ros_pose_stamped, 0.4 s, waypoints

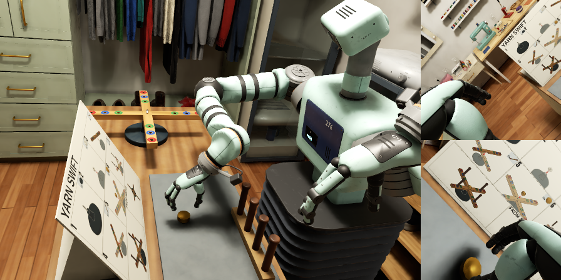R 490 75 66, 0 0 -100, 100 0 0, 46, tips 13 10 105, 17 69 105, 3 68 105. L 381 432 371, 0 0 -100, -100 0 0, 81, tips 13 10 103, 18 -89 104, 3 -90 105. Base. Camera 647 684 626, -27 -83 -50, -96 24 13
right_pose: {position: {x: 0.4903, y: 0.0753, z: 0.0659}, orientation: {x: -0.706, y: -0.708, z: 0.001, w: 0.002}}
right_gripper: {position: 0.0458}
right_thumb: {thumb_x: 0.0126, thumb_y: 0.0100, thumb_z: 0.1047}
right_index: {index_x: 0.0174, index_y: 0.0685, index_z: 0.1054}
right_middle: {middle_x: 0.0033, middle_y: 0.0683, middle_z: 0.1051}
left_pose: {position: {x: 0.3808, y: 0.4324, z: 0.3706}, orientation: {x: 0.708, y: -0.707, z: 0.000, w: 0.002}}
left_gripper: {position: 0.0806}
left_thumb: {thumb_x: 0.0127, thumb_y: 0.0103, thumb_z: 0.1033}
left_index: {index_x: 0.0178, index_y: -0.0890, index_z: 0.1043}
left_middle: {middle_x: 0.0035, middle_y: -0.0895, middle_z: 0.1052}
base: {forward: 0.0000, left: 0.0000, turn_left: 0.000}

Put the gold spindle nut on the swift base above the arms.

right_pose: {position: {x: 0.4901, y: 0.0736, z: 0.0398}, orientation: {x: -0.706, y: -0.708, z: 0.001, w: 0.000}}
right_gripper: {position: 0.0462}
right_thumb: {thumb_x: 0.0126, thumb_y: 0.0114, thumb_z: 0.1047}
right_index: {index_x: 0.0174, index_y: 0.0671, index_z: 0.1054}
right_middle: {middle_x: 0.0034, middle_y: 0.0668, middle_z: 0.1051}
left_pose: {position: {x: 0.3808, y: 0.4324, z: 0.3707}, orientation: {x: 0.708, y: -0.707, z: 0.000, w: 0.002}}
base: {forward: 0.0001, left: 0.0001, turn_left: 0.000}
